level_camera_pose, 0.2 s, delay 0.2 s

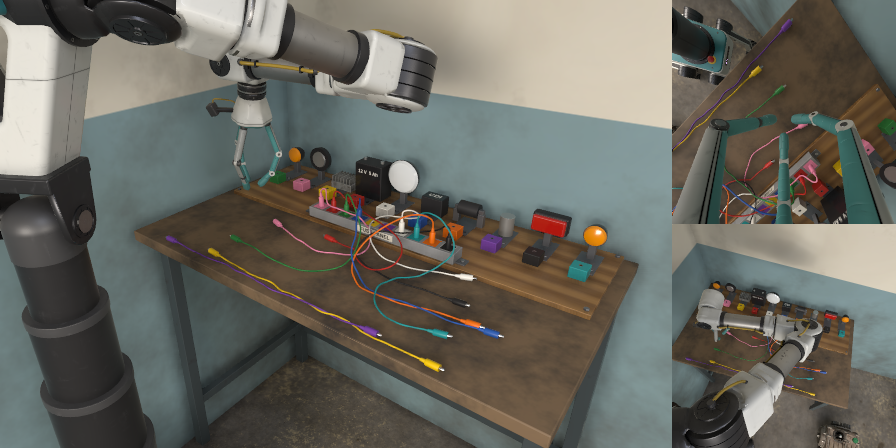R -198 454 1104, -10 99 10, 38 -6 92, 26, tips 0 -20 200, 17 10 200, -17 10 199. Base. Camera 608, -1 46 89, 100 1 0
R450613526490599510538494592026t500500500i500500500m500500500 B500500500

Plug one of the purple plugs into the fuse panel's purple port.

R422619522483597515527490596026t500501499
